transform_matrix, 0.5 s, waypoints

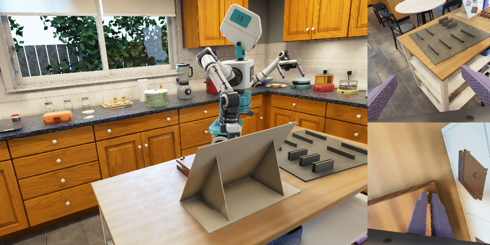R 143 -720 73, 0 0 -100, 40 -92 0, 8. L 405 281 313, 27 -82 -50, -95 -30 -3, 128. Base. Camera 335 -1721 535, -36 89 -28, 93 36 -6
right matrix: 0.918 0.396 0.001 0.143 0.396 -0.918 -0.005 -0.720 -0.001 0.005 -1.000 0.073; gripper: 0.008
left matrix: 0.127 -0.953 0.275 0.405 -0.487 -0.302 -0.820 0.281 0.864 -0.029 -0.502 0.313; gripper: 0.128
base: 0.000 0.000 0.000

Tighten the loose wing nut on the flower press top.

right matrix: 0.924 0.382 0.001 0.142 0.382 -0.924 -0.004 -0.720 -0.001 0.004 -1.000 0.072; gripper: 0.026
left matrix: 0.128 -0.953 0.275 0.405 -0.486 -0.302 -0.820 0.280 0.864 -0.029 -0.502 0.314
